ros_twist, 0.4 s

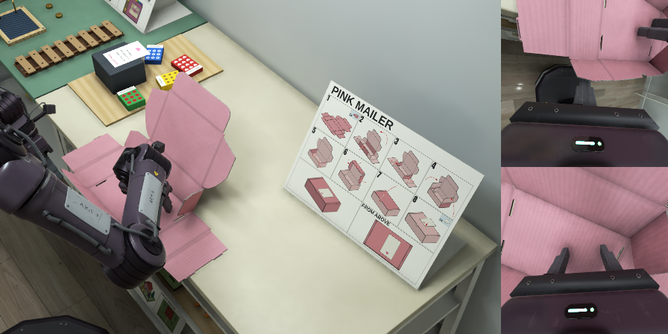R 425 -49 817, 27 16 -95, 50 -86 0, 60. L 274 163 841, 21 -46 -86, 0 -88 47, 0. Base. Camera -63 -1048 2090, 43 54 -73, 78 -62 0

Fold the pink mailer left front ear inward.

right_twist: {linear: {x: 0.000, y: 0.000, z: 0.000}, angular: {x: 0.00, y: 0.00, z: 0.00}}
right_gripper: {position: 0.060}
left_twist: {linear: {x: 0.098, y: -0.030, z: 0.020}, angular: {x: -0.01, y: 0.21, z: 0.01}}
left_gripper: {position: 0.000}
cmd_vel: {linear: {x: 0.000, y: 0.000}, angular: {z: 0.000}}
